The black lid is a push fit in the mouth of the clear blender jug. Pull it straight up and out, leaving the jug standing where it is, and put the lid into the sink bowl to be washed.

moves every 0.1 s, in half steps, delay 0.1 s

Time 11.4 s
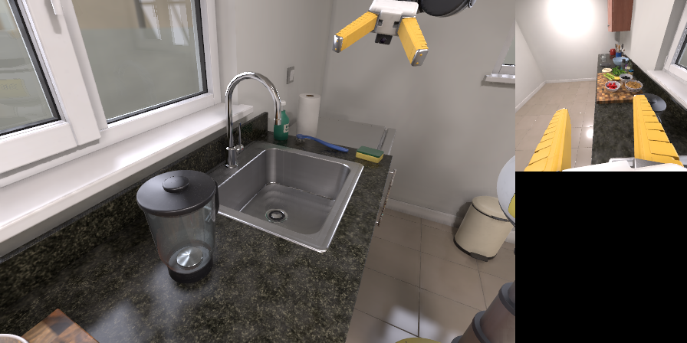C530 R555509379456538419410488543111e634413378

hold
R490504498500502498500
R477512494503508496500
R453524489506514491500
R430536483508522485500
R412544480509528483500
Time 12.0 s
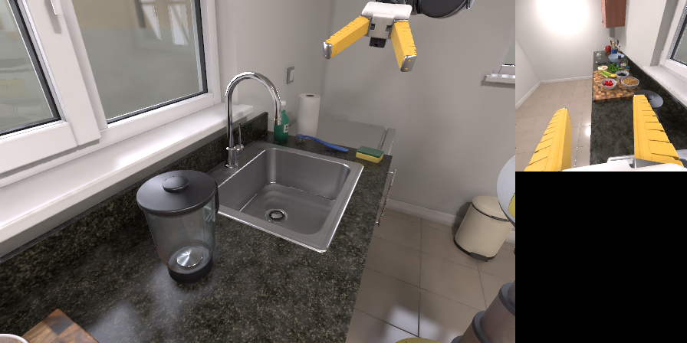C530 R546513377452544424414492550111e631413377

R404550477509532481500
R400552476511534481500
R400552476513534480500
R400552478513534480500
R400552478511534481500
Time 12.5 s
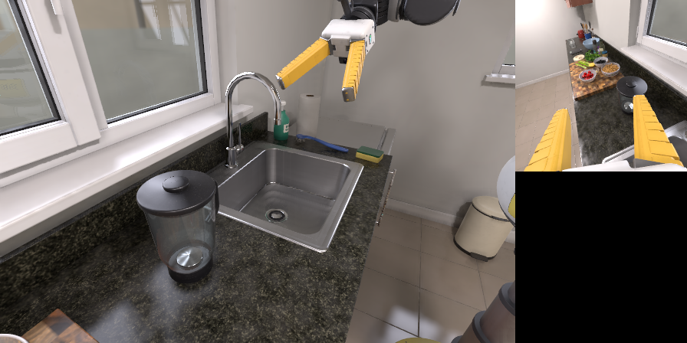C530 R521526371443559443430501571111e621416372

R398552478511534481500
R398552476513534480500
R400550476513534480500
R400550476513534482500
R400552476511534481500
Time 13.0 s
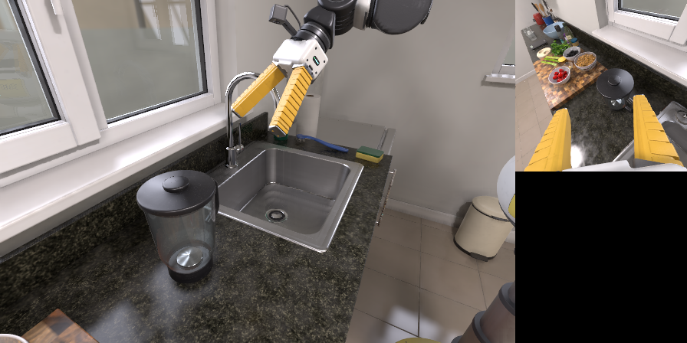C530 R492541364442575468455504589111e607423365

R398552476511534481500
R404548477511532481500
R412544478511530483500
R428536485510526485500
R447526490507518491500
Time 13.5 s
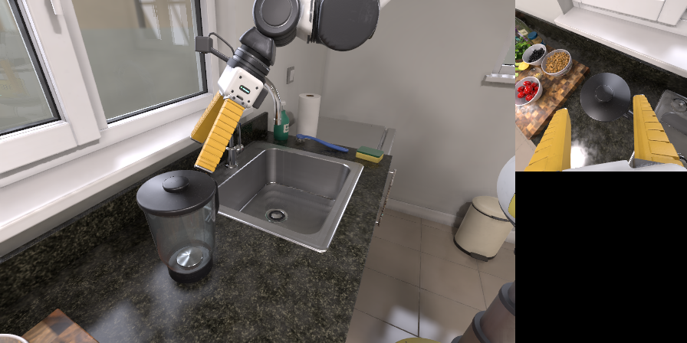C530 R472552359448585486477502597111e591436357

R467518493505512495500
R483510495505508497500
R492504497502504498500
hold
hold
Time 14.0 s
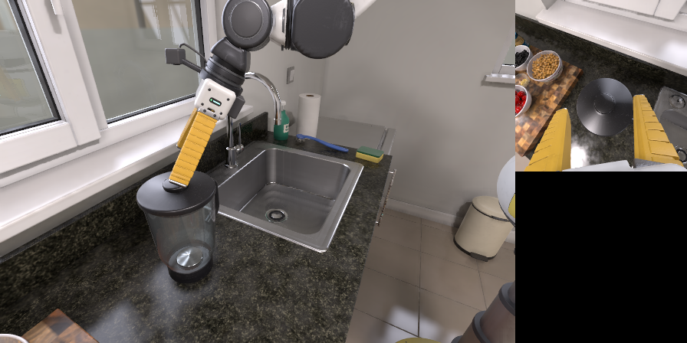C530 R467554358451587492483500599111e588440355

hold
hold
R491514503500500500460
R485526506500500500460
R477536506500502500460
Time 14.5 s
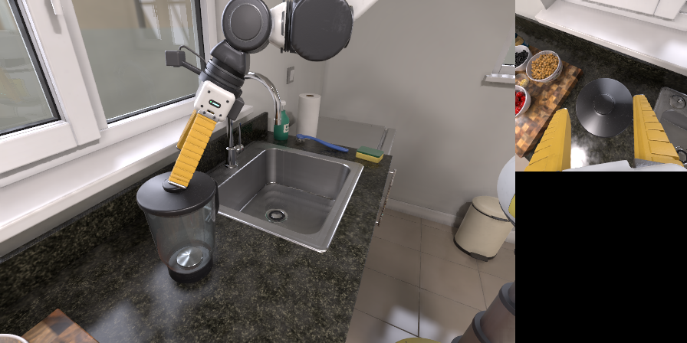C530 R466557358450586492483500599111e586442356

R477538503
R482532499
R488522498500500500465
R494510499
hold
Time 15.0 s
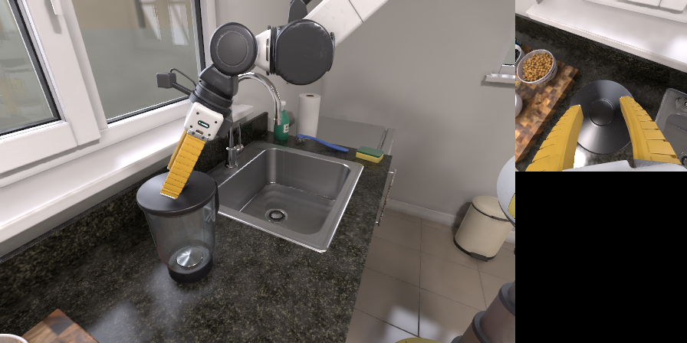C530 R461564358450586492484500599069e582449356

R500500500
R500500500502500500488
hold
R500502500500500500500
hold
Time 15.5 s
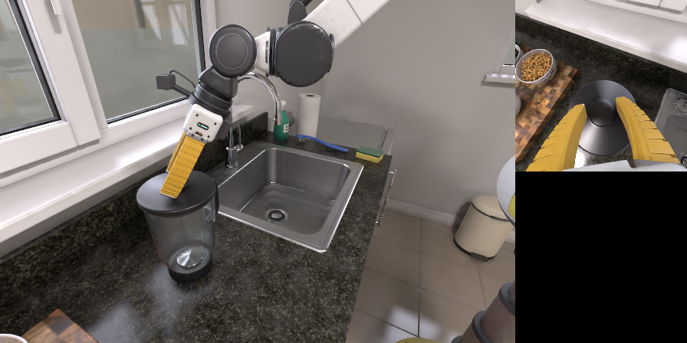C530 R461564358450586492484500599057e582449356

R500500500500500500460
R500500500500500500460
R500500500500500500490
R498502500500500500490
R498502500500500500490
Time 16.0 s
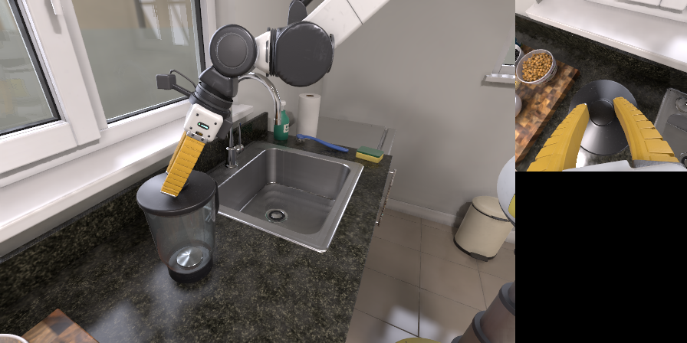C530 R461564358450586492484500599048e582449356

R500502500500500500490
hold
hold
hold
hold
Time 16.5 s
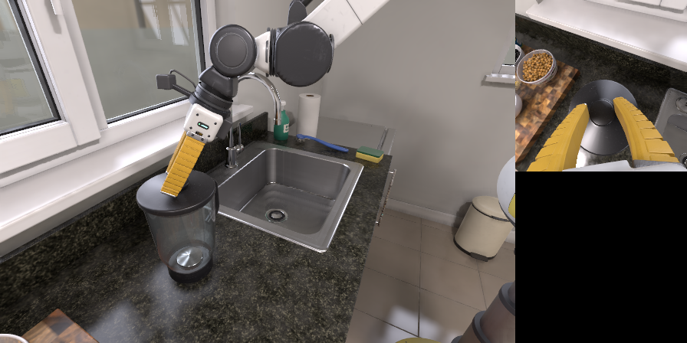C530 R461564358450586492484500599048e582449356

hold
R500496500
R500490500
R500480500
R500472500
R500464500
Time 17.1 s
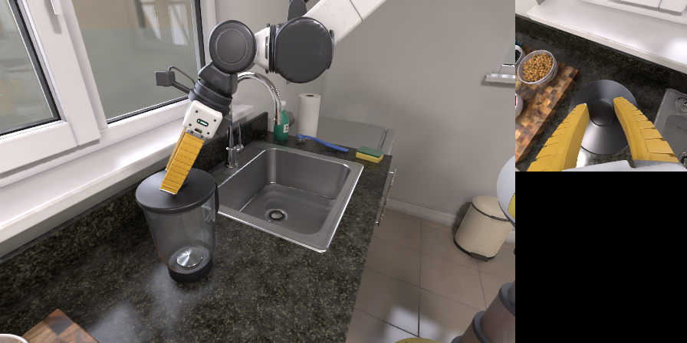C530 R461561358450586492484500599048e583447356

R500460500
R500466500
R500474500
R500486500
R500494500
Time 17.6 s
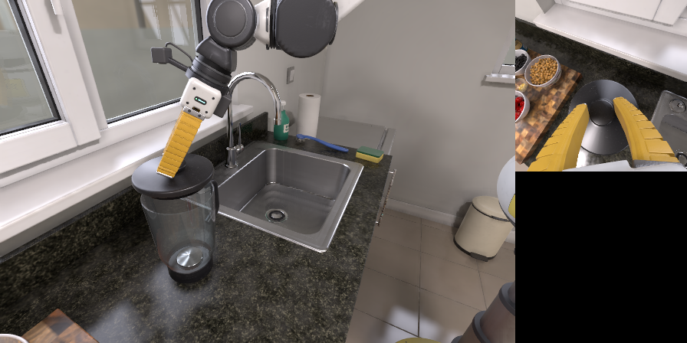C530 R461553358450586492484500599048e586443355

hold
hold
R510498514500502500500
R522494530500504500500
R540490555500508500500
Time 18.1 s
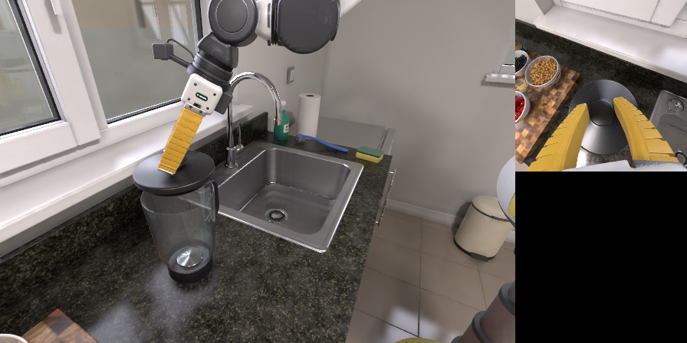C530 R463552361450586493486500599048e587441356

R554488571500512500500
R562490585500516500500
R565492589500518498500
R564500593500518498500
R566506593502518498500
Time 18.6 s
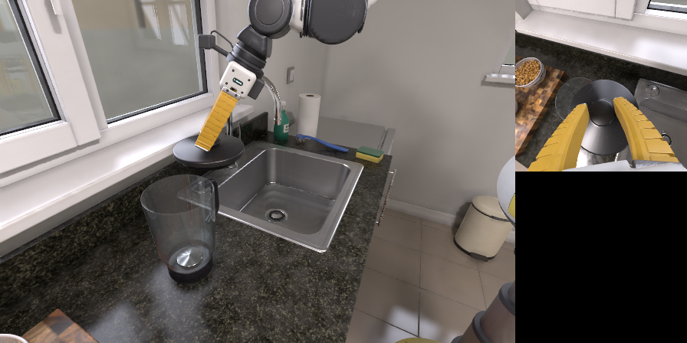C530 R479550382449586499499501600048e595433364

R566516593502520498500
R567526591500520498500
R561538587500518498500
R558550584500518498500
R553562577500518498500
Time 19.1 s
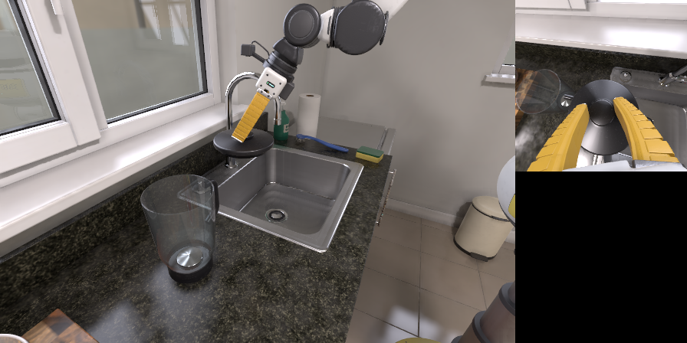C530 R495558406450586507515500599048e598433373

R552574571500518498500
R547584564500516498500
R540590557500514498500
R537598550500512498500
R532602543500510498500
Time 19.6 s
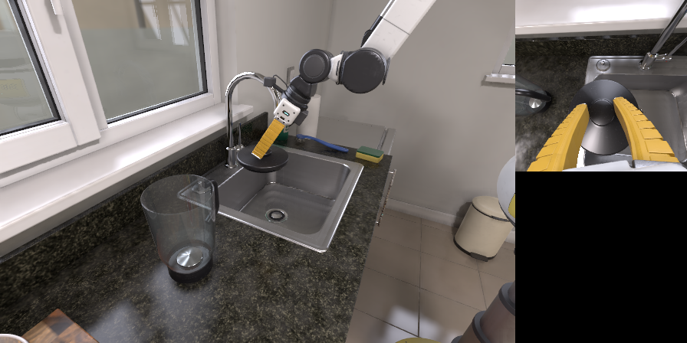C530 R506580422451586514528501596048e592446385

R529604535500508498500
R526606530500506498500
R522610526500506498500
R517608523
R515608519500504498500
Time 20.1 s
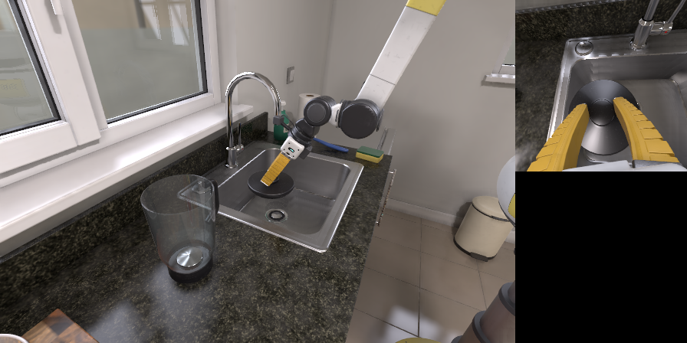C530 R512609430452586517534500594048e585469394

R512596514500504498500
R509576507
R505550505
R502522502
R500506500
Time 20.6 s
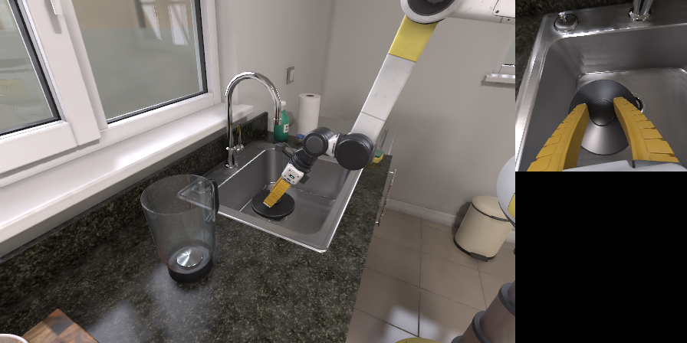C530 R514626432453586518535500594048e583485397

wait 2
R500500500
R500508500e500508500
R500520500e500520500
R500536500e500536500
R500548500e500548500
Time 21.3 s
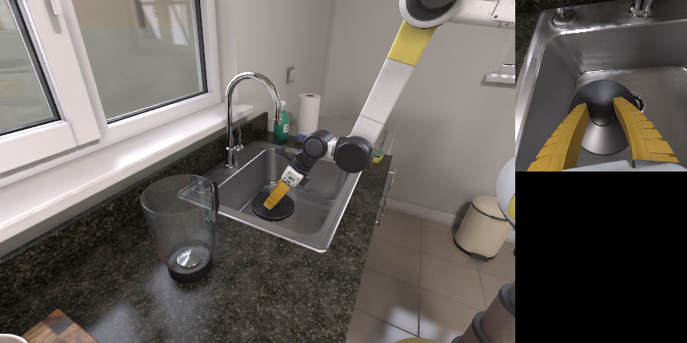C530 R514629432453586518535500594048e583490397

R500560500e500558500
R500548500e498548500
R500534500e500534500
R502530500e500530500
R502532500e500532500
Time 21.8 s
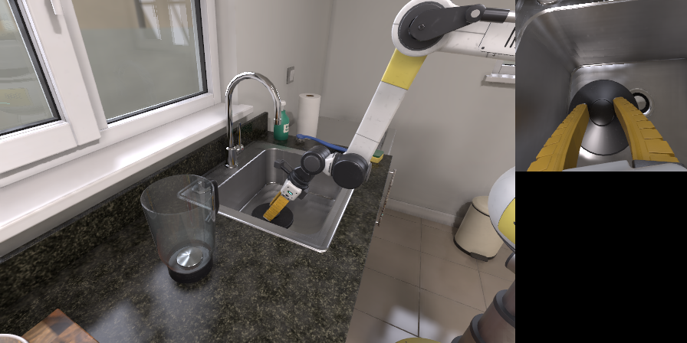C530 R514641432453586518535500594048e582501397

R500532500e500532500
R500534500e500534500
R500538500e500538500
R500536500e500536500
R500534500e500534498
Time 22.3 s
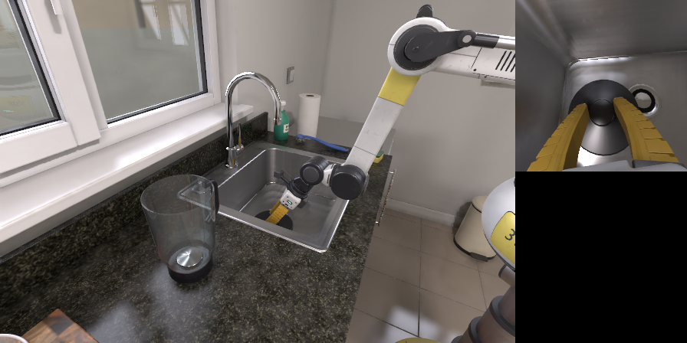C530 R514650432453586518535500594048e582510397

R500528500e500530498
R500518500
Re500508498
hold
hold
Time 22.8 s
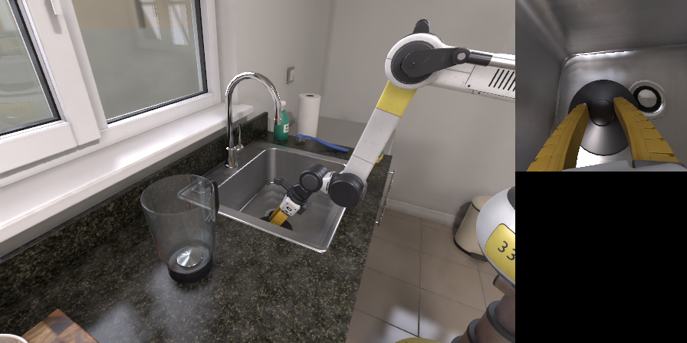C530 R514654432453586518535500594048e583514397

hold
R500504500500500498511
hold
hold
hold
hold
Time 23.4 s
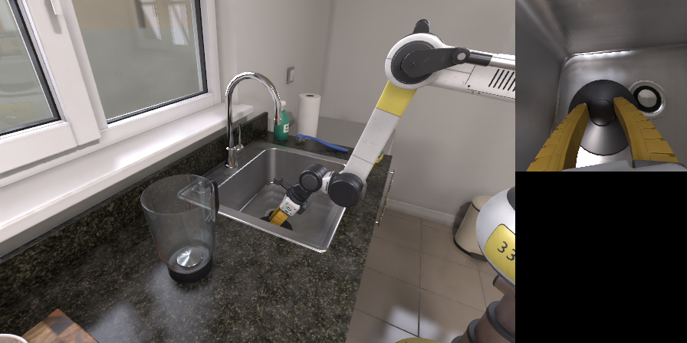C530 R514654432453587518535500594050e583514397

hold
R500498500500500500540
R500484500500500500540
R500468500500500500538
R504440499
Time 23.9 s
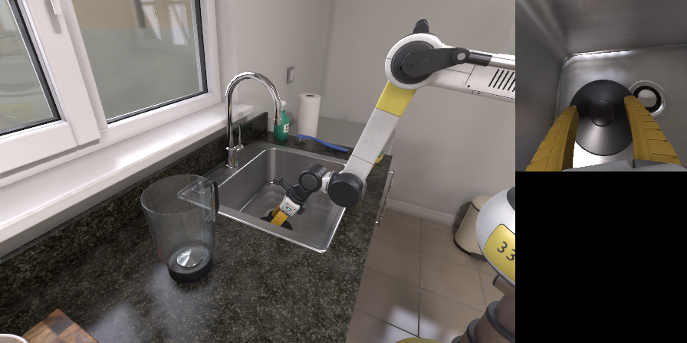C530 R514653432453587518535500594105e583511397

R507420497
R513406494
R519396493
R528398490
R532400487
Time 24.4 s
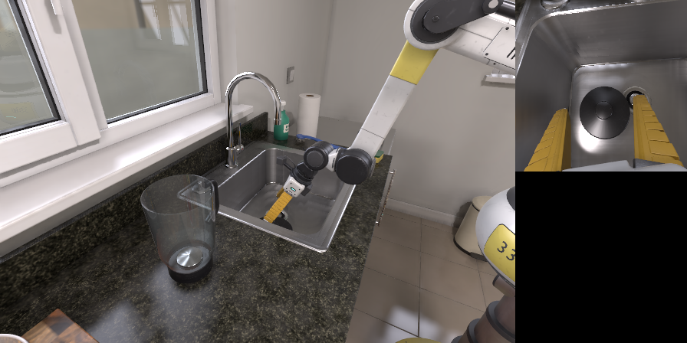C530 R517630431454587518535500594111e589488394

R541404484
R543414484
R536436487
R528458490
R515480494
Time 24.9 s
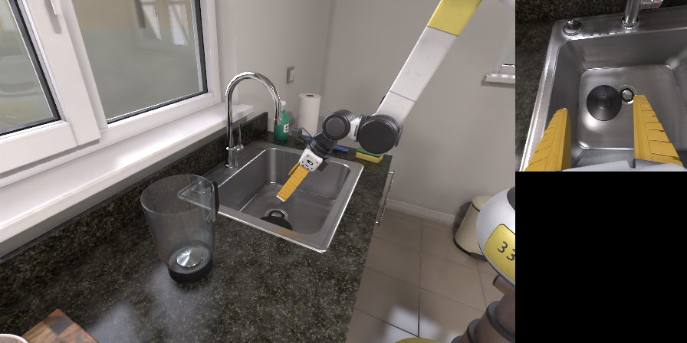C530 R527609427453587518535500594111e599469389

hold
hold
hold
hold
hold
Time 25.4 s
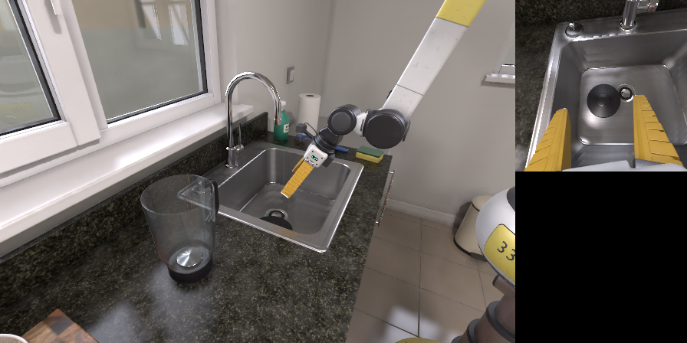C530 R528608427453587518535500594111e600468389

hold
hold
hold
hold
hold
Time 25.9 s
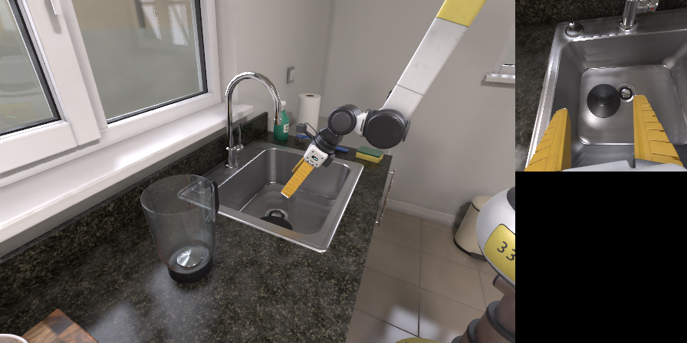C530 R528608427453587518535500594111e600468389

done
